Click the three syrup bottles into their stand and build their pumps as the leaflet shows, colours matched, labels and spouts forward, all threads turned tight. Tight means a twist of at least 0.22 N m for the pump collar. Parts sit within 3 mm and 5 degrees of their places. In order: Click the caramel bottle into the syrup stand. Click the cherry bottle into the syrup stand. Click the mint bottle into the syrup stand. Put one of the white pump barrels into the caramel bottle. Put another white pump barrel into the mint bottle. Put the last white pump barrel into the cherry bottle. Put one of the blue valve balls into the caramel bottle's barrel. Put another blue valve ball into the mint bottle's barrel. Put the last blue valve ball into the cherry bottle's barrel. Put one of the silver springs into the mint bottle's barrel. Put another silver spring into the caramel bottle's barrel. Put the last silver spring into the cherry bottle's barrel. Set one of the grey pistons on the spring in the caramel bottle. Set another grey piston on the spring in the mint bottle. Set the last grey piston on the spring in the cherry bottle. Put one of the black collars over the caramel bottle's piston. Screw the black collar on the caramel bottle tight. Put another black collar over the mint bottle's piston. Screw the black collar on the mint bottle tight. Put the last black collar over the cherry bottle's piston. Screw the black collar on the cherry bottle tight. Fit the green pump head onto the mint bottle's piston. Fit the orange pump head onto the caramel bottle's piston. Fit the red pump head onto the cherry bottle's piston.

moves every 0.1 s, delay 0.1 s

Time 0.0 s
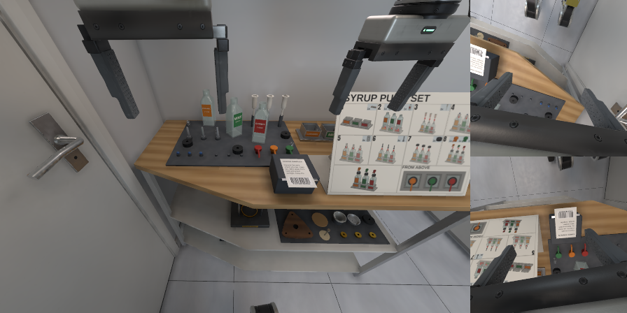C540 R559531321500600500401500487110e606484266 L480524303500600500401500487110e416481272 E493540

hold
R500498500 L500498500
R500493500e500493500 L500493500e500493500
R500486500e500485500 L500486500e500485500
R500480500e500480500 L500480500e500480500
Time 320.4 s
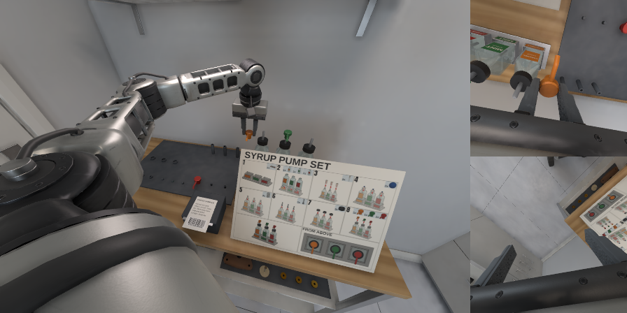C539 R608530239500600500428500570110e593484169 L515577382504599513404500526029e448532344 E544540

L527489511
L515496506
L507499504
L504499503
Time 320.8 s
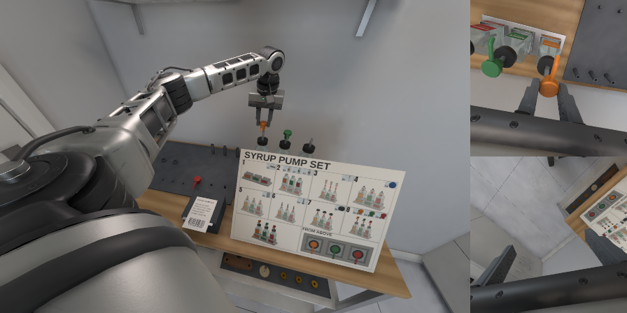C539 R608530239500600500428500570110e593484169 L527572387504599514404500528029e463530345 E544540

hold
hold
hold
hold
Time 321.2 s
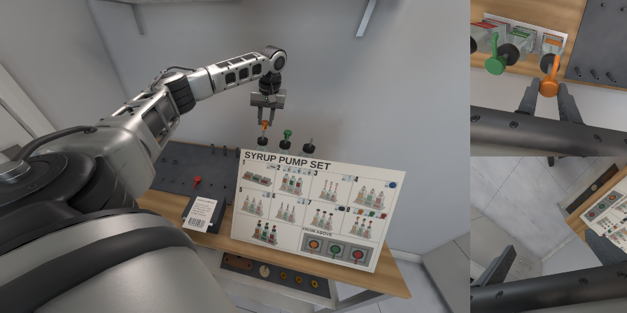C539 R608530239500600500428500570110e593484169 L528572387504599514404500528029e463530345 E544540

L500502500499500500500
L500504500
L500507499499500501500
Re500500501 L500510499498500501500e501500500
L500511500496499501500
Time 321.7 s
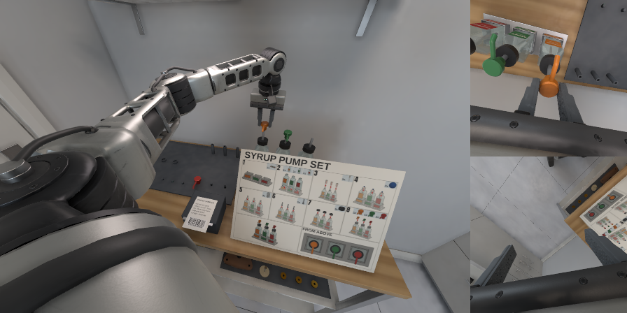C539 R608530239500600500428500570110e593484169 L528574387503599513404500528029e464531345 E544540

L500509500494499501500
L500507499493500502500
L500505499494501502500
L500502500496500501500
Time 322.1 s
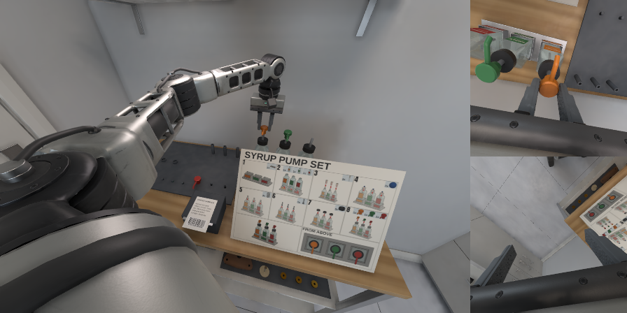C539 R608530239500600500428500570110e593484169 L528578387501600504404500527029e468531345 E544540

L500502499
L500502499502500500500
L500502499504500499500
L499502500506500498500
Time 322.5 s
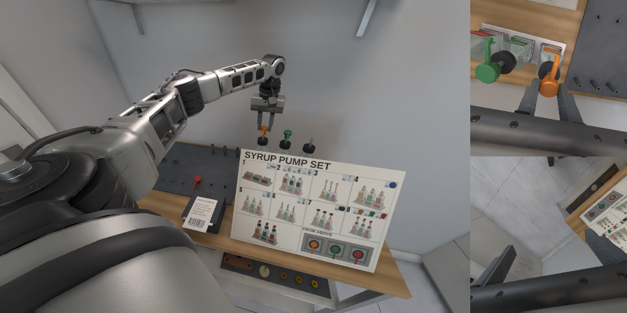C539 R608530239500600500428500570110e593484169 L528578387501600504404500528029e467531345 E544540

L499503500507500498500
hold
L500501500500500500500
hold
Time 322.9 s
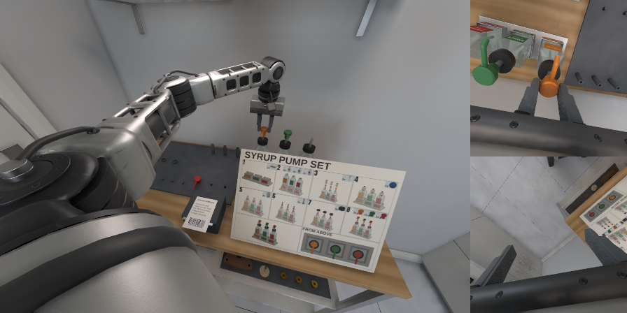C539 R608530239500600500428500570110e593484169 L528579387503599511404500528029e464532345 E544540

hold
hold
L500501500500500500510
hold
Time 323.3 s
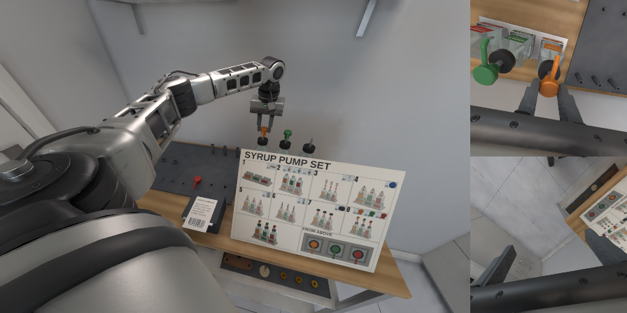C539 R608530239500600500428500570110e593484169 L528579387503599510404500528034e464532345 E544540

hold
hold
L500499500500500500503
hold
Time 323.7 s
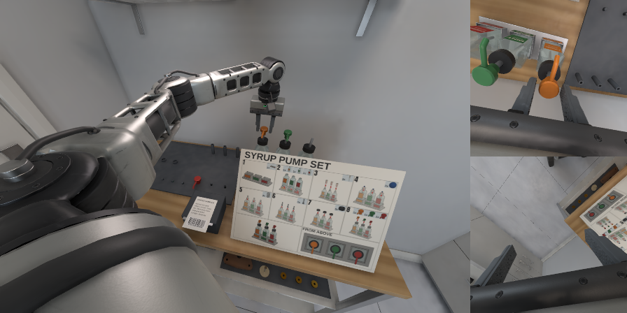C539 R608530239500600500428500570110e593484169 L528579387503599510404500528042e464532345 E544540

hold
hold
L500500500502500499500
L501499501505501499500
L501499502506501498500
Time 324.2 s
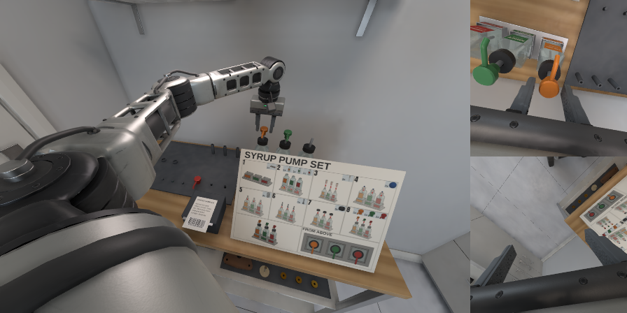C539 R608530239500600500428500570110e593484169 L528579387504599513404500528042e463532345 E544540

L501499501506501498500
hold
hold
hold
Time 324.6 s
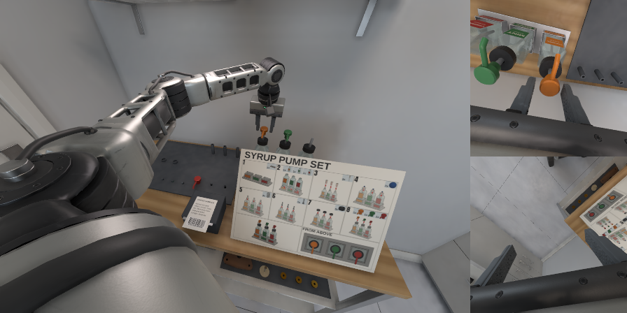C539 R608530239500600500428500570110e593484169 L528578387506598519404500529042e461532345 E544540

L500500500500500500484
hold
hold
hold
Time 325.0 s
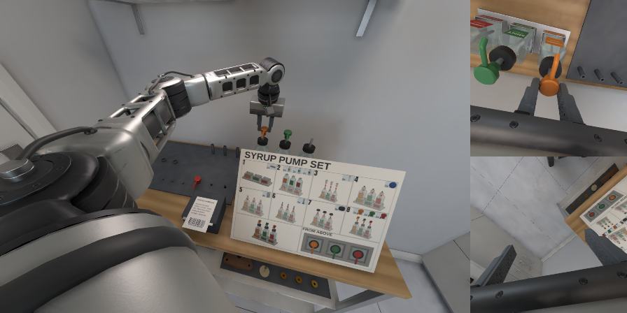C539 R608530239500600500428500570110e593484169 L528578387506598519404500529029e461532345 E544540

L500500500500500500496
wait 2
L500500500498500501500
L500500500495500501500
L500500500492500502500
L500500501490500503500
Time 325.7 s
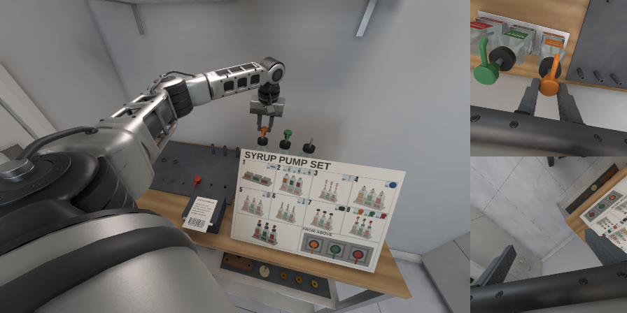C539 R608530239500600500428500570110e593484169 L528578387505599514404500529029e464532345 E544540

L500499500491500503500
L500499500492500503500
hold
hold
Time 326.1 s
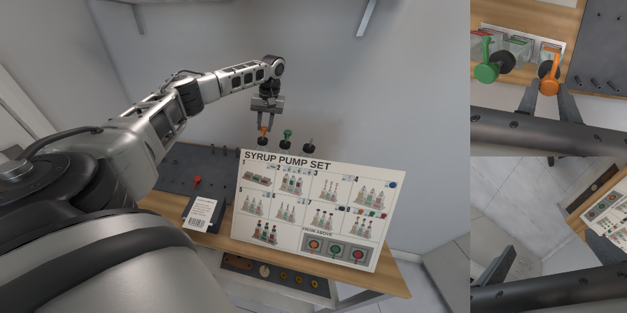C539 R608530239500600500428500570110e593484169 L528578388501600502404500529029e470532344 E544540

L500500499502500499500
L500500499504500499500
L500500499506500498500
L500501500507500497500
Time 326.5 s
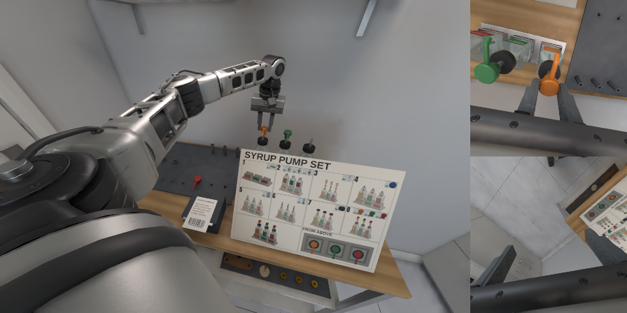C539 R608530239500600500428500570110e593484169 L528578387501600505404500529029e467532345 E544540

L500501500505500498500
L500501500
L500501500
hold
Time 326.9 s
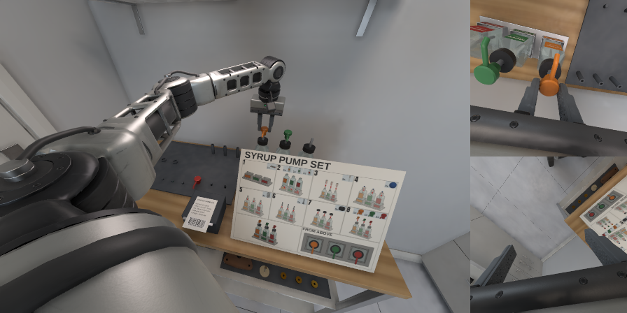C539 R608530239500600500428500570110e593484169 L528578387504599511404500529029e464532345 E544540

hold
L500501500500500500510
hold
hold
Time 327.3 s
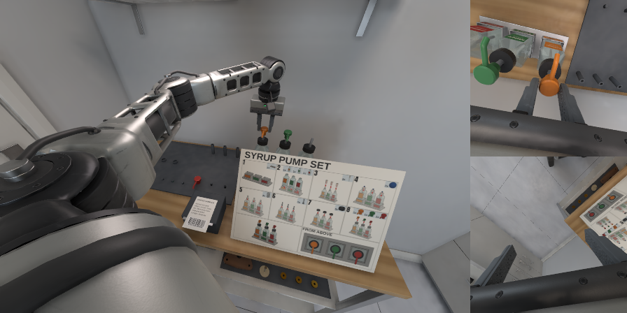C539 R608530239500600500428500570110e593484169 L528579387504599511404500529039e464532345 E544540

hold
hold
L500500500500500500491
hold
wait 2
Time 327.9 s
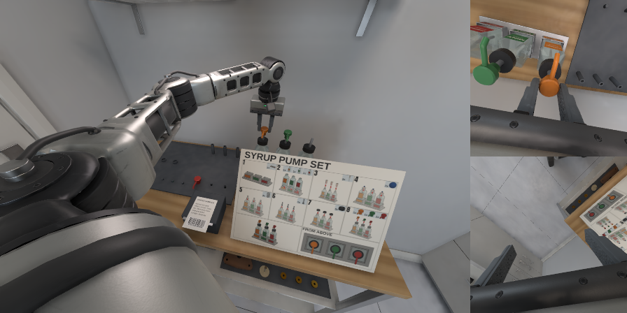C539 R608530239500600500428500570110e593484169 L528579387504599511404500529030e464532345 E544540

hold
L500500500500500500512
hold
hold
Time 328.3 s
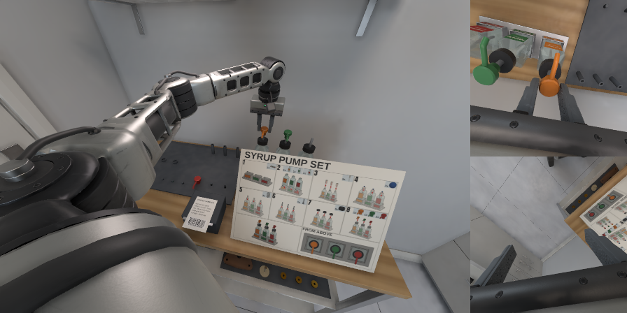C539 R608530239500600500428500570110e593484169 L528579387504599511404500529042e464532345 E544540

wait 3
L499500500501500500500
L499499500502500500500
L499499500502500499500
hold
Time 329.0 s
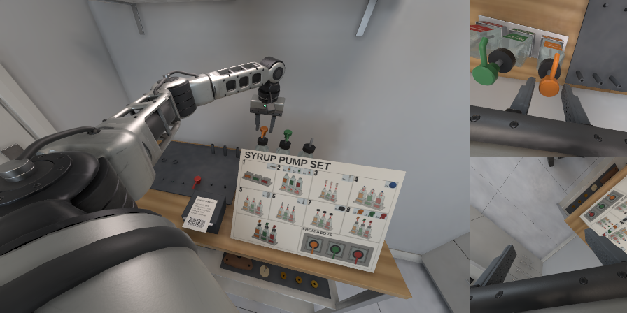C539 R608530239500600500428500570110e593484169 L528578387504599513404500529042e463532345 E544540

L500500500501500500500
hold
L500500500500500500484
hold
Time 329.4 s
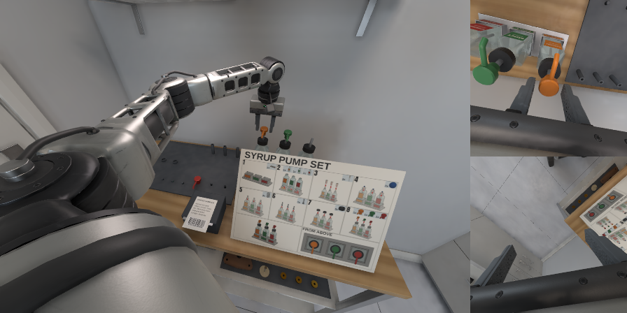C539 R608530239500600500428500570110e593484169 L528578387504599514404500529041e462532345 E544540

hold
hold
L500500500500500500496
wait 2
L500500500498500501500
L500500500496500501500
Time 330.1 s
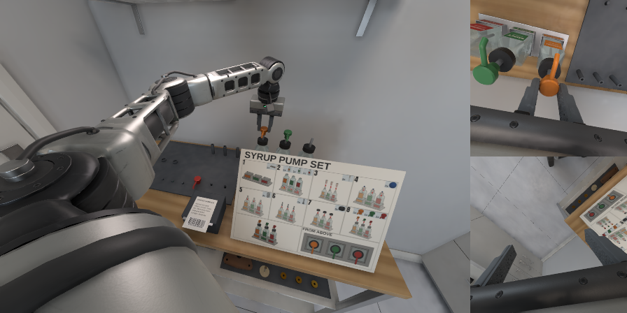C539 R608530239500600500428500570110e593484169 L528578387504599514404500529029e463532345 E544540

L501500501494499502500
L501500501494499502500
L501500500496500501500
L500501500
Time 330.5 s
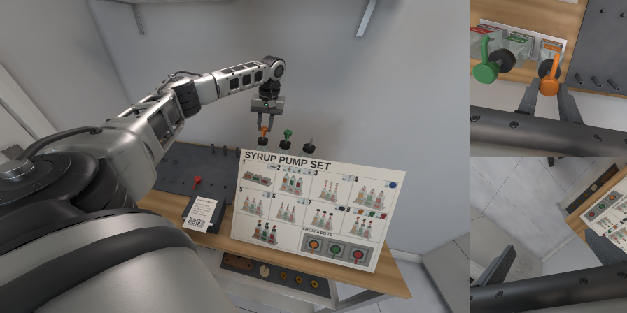C539 R608530239500600500428500570110e593484169 L528579388502600506404500528029e468532345 E544540

hold
hold
hold
hold
L499501500500500500510
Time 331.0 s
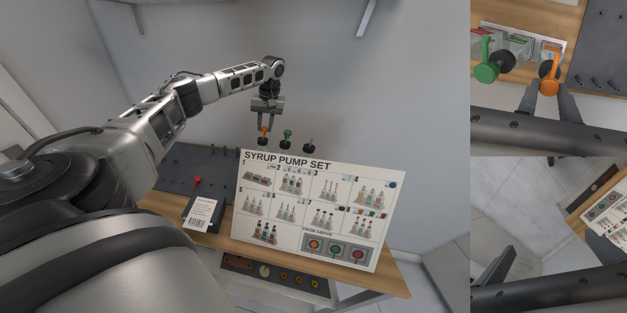C539 R608530239500600500428500570110e593484169 L528579388502600505404500528029e468532345 E544540

hold
hold
hold
L500500500500500500503
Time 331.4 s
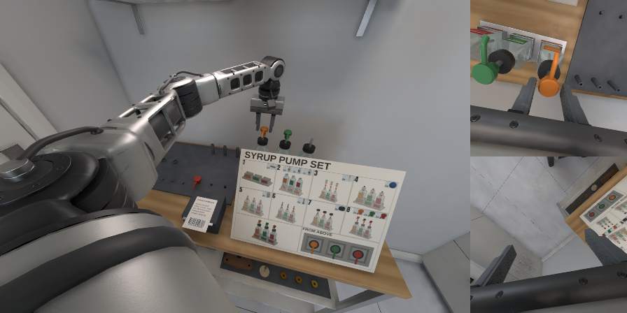C539 R608530239500600500428500570110e593484169 L528579388502600505404500528039e467532345 E544540

hold
hold
hold
L500491500
L499481500e501488500
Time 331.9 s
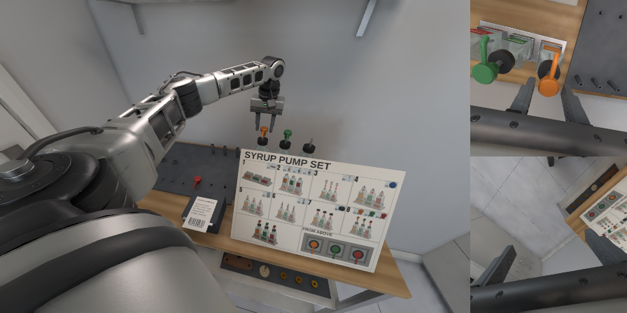C539 R608530239500600500428500570110e593484169 L528577388502600505404500528042e467532345 E544540

L494476498
L485478496
L475492493499499501500
L467508490
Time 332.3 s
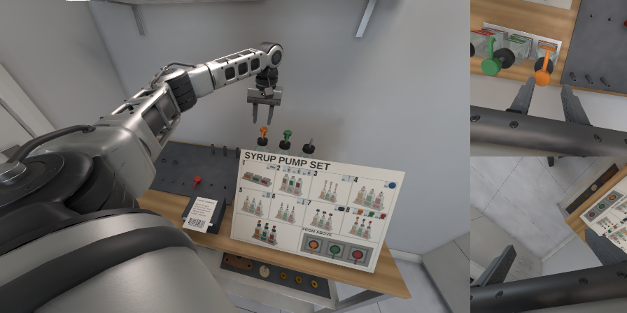C539 R608531239500600500428500570110e593484169 L521570386501600505404500528042e461529345 E544540

L461521489499499500500
L458528488
L458531488498499500500
L459533488
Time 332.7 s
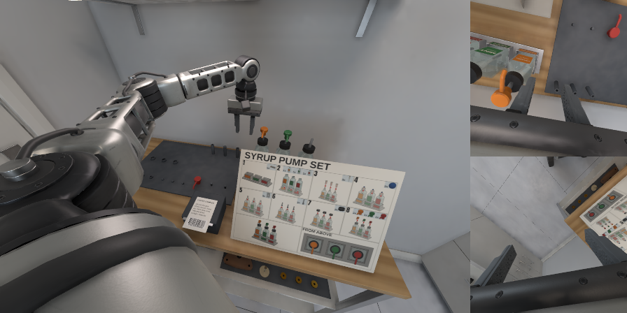C539 R608531239500600500428500570110e593484169 L503581380501600503404500527042e441534342 E544540

L460534488
L460534488499499501500
L460534488
L460534488
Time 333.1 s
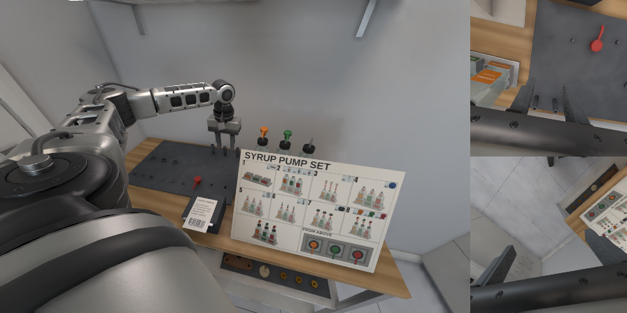C539 R608531239500600500428500570110e593484169 L485597375500600502403500525042e425536335 E544540

L459533488499499500500
L459533489498499500500
L460533488
L463531489
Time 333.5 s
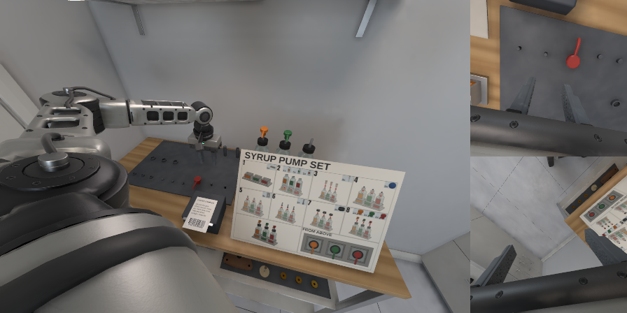C539 R608531239500600500428500570110e593484169 L470610370500600501403500525042e416535329 E544540

L473523492
L484513495499499500500
L492507498
L495504499
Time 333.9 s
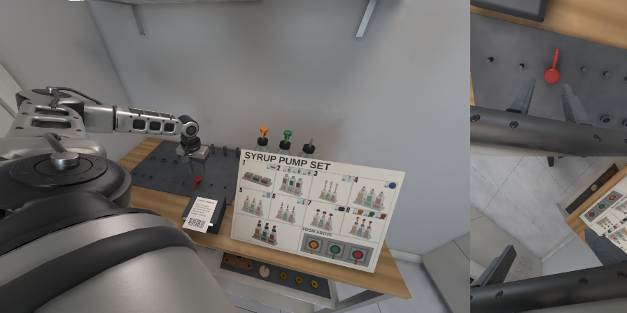C539 R608531239500600500428500570110e593484169 L459619367500600500403500524042e410533324 E544540

hold
hold
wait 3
L501500500
hold
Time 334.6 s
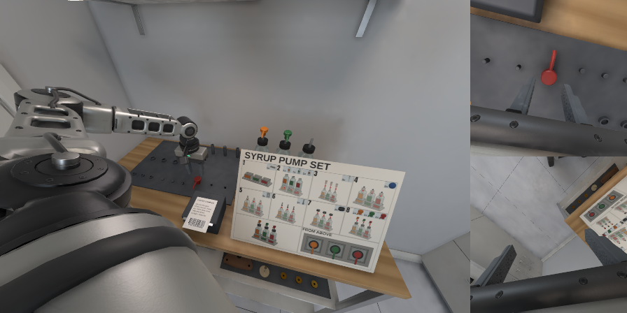C539 R608531239500600500428500570110e593484169 L458619367500600500403500524042e410533324 E544540

hold
hold
L500504500
L500508500
L500513500500499501500
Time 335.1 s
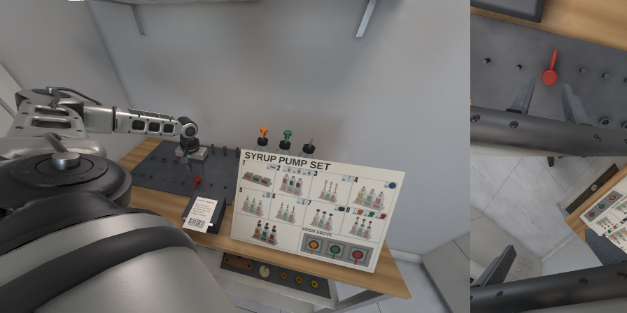C539 R608531239500600500428500570110e593484169 L458620367500600500403500524042e410533324 E544540

L500517501
L499517501
L499515500
L500510500
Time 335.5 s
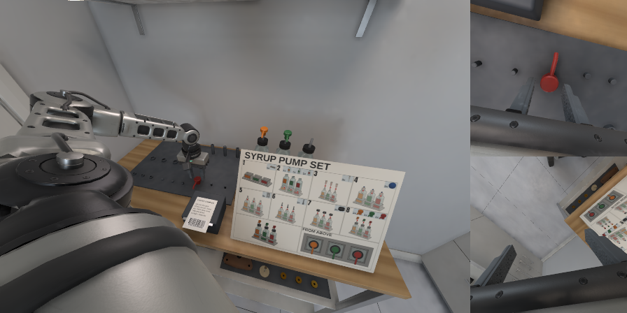C539 R608531239500600500428500570110e593484169 L458627367500600499403500523042e412535326 E544540

L500506500
hold
hold
L500500500500500499483
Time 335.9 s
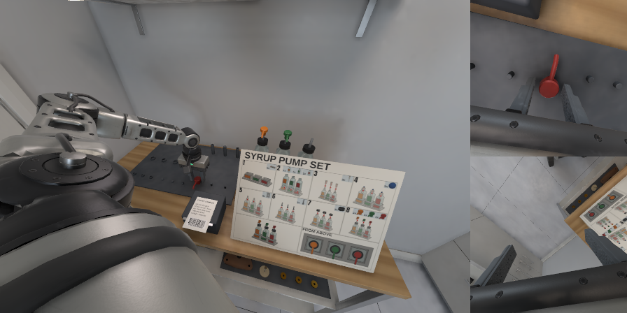C539 R608531239500600500428500570110e593484169 L458630367499600500403500523042e413536327 E544540

hold
hold
hold
L500500500501500500494
hold
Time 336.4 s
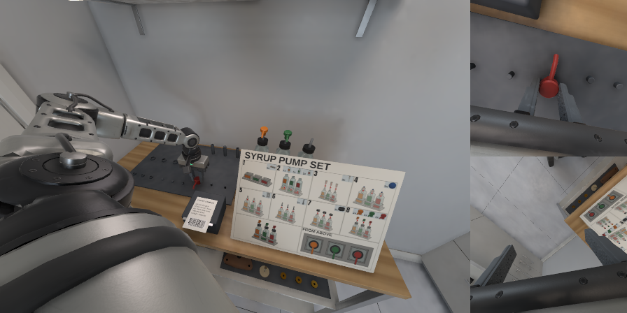C539 R608531239500600500428500570110e593484169 L458630367500600500403500523029e413536327 E544540

hold
L501491500
L502480500
L507467502499499500500
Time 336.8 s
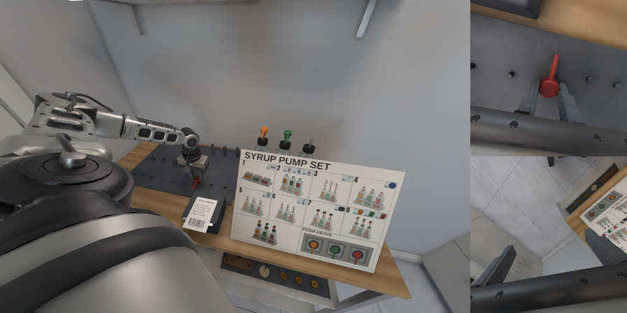C539 R608531239500600500428500570110e593484169 L458628367500600501403500523029e412535326 E544540

L514459504
L524459507500498501500
L532463509500497501500
L538466511500497500500
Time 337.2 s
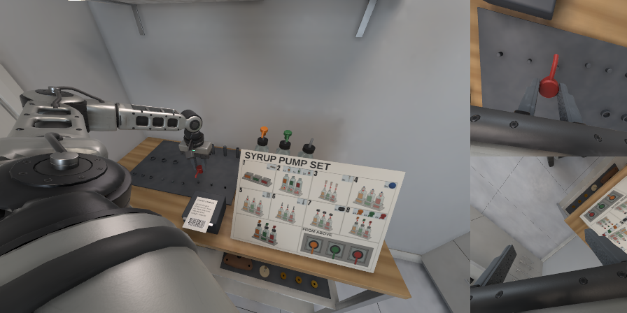C539 R608531239500600500428500570110e593484169 L465612369500600500402500521029e412534326 E544540

L540467512500497500500e525504520
L541468512500497500500e530501521
L542467512500497500500e533499520
L542468512500497500500
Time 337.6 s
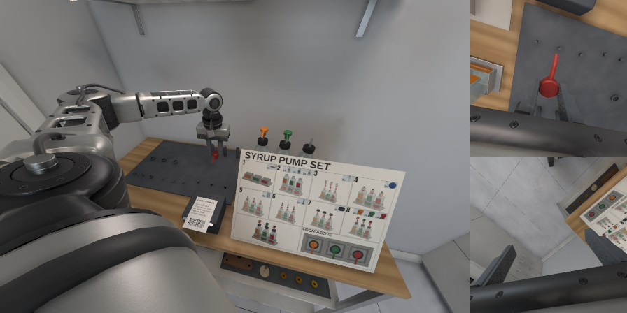C539 R608530239500600500428500570110e593484169 L484595375500600500401500516029e427535336 E544540

L542468512500497500500
L541468512500497500500
L541468512501497500500
L543470513501497500500
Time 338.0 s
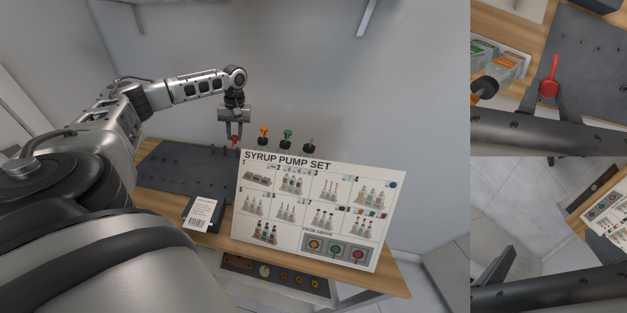C539 R608530239500600500428500570110e593484169 L503580380500600500401500511029e445533343 E544540

L544473513501497500500
L545479513501497500500
L543485513500497499500
L532491510500497499500e540489496
